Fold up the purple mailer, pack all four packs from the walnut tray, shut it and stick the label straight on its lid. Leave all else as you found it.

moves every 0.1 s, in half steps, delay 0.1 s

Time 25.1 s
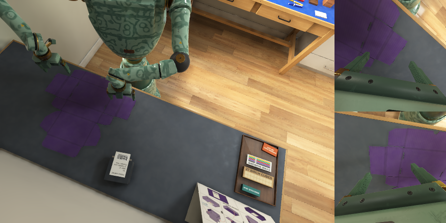C567 R363716392499600500600501500110e325619437 L457721357500600500600500499110e526653373

hold
B497499496
B491495485
B482490471
B473485457
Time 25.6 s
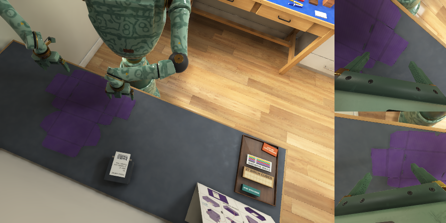C567 R361715397499600501600501498110e324619441 L454721359500600500600500497110e524653374

B466482446
B462481439
B461480437
R502498501 B461480438
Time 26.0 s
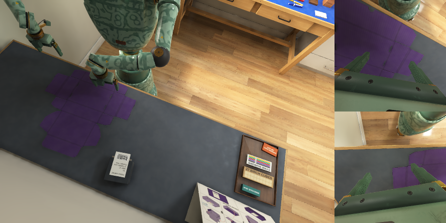C567 R346716424500600500599500484110e316619474 L433721374501600500599499483110e504653379

B464482443
B470484452
B478488464
B487493479
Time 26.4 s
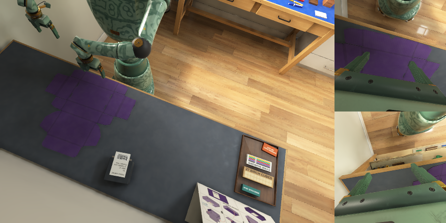C567 R334715462500600500594500467110e313619513 L411721398501600500594499466110e483653388

hold
L503500497
hold
hold
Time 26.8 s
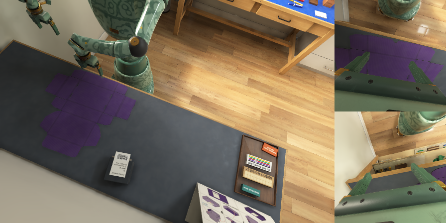C567 R333715466500600500593501464110e313619522 L409721400501600500593499464110e479653391

hold
L504458472
L508418441500498500500
L509396427
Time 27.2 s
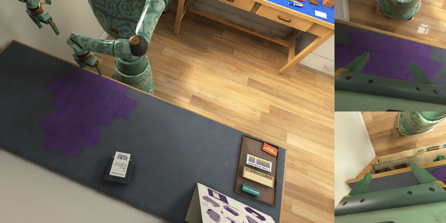C567 R333716467500600500593500464110e313619522 L409716396500600500593499464110e479652390

L509396429500496500500
L508396431
L508398431500498500500
L509396429500498500500
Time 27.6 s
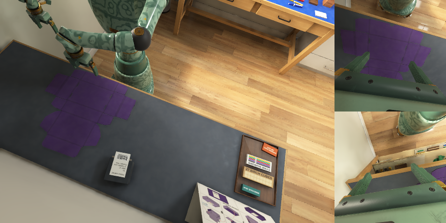C567 R333716467500600500593500464110e313619522 L411694382500600500594500466110e483638386

L509396429500496500500
L509398429
L509406435
L506438460
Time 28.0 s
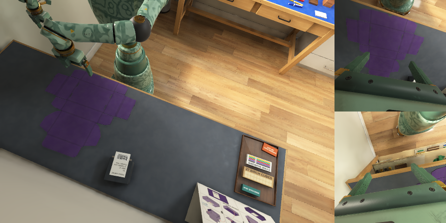C567 R333715467500600500593501464110e313619522 L412673366500600500595500468110e482625386

L503476486498498499500
hold
hold
hold
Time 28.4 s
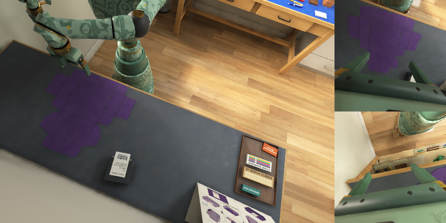C567 R333716467500600500593500464110e313619522 L413668363500600500595500469110e481620386

R503498499498502499500
R508498496498504495500
R515500493496510492500
R521500489496516488500
R530496483493520483500
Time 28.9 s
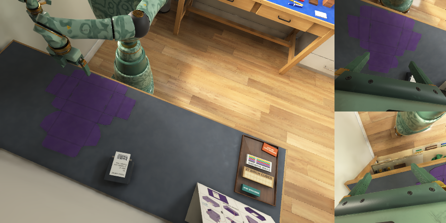C567 R334715466502600499593498462110e313620523 L413668363500600500595500469110e481620386

R536494477489526477500
R545492470487532470500
R550486461487536466500
R554478451486540461500
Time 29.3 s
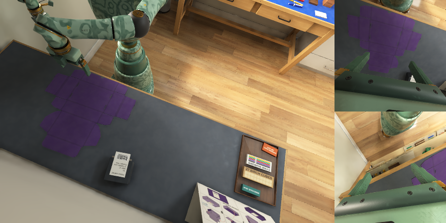C567 R342715461517598490581480445110e313623525 L413668363500600500595500469110e481620386

R557470442486546457500
R558462434486550450500
R556452422486554444500
R552440415486556438500
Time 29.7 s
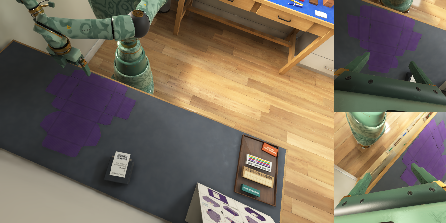C567 R353709449539587471550453427110e314628527 L413668363500600500595500469110e481620386

R546428408488558434500e503542499
R537418403490560428500e503546492
R529408398494560421500e501546485
R516402397498560416500e501544479
